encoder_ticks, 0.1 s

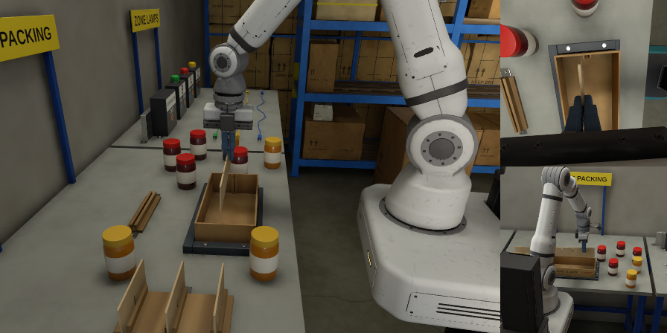R joints 13 19 120 -3 40 -108, 485 -106 142, 1 -3 -100, -99 -12 -1, 2. Torso joints 503. Base. Camera 313 702 479, 13 -90 -41, -99 -16 2
2197,2260,3419,2018,2500,819,2,503,0,0,2048

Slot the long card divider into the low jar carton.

2199,2263,3445,2008,2472,826,0,503,0,0,2048
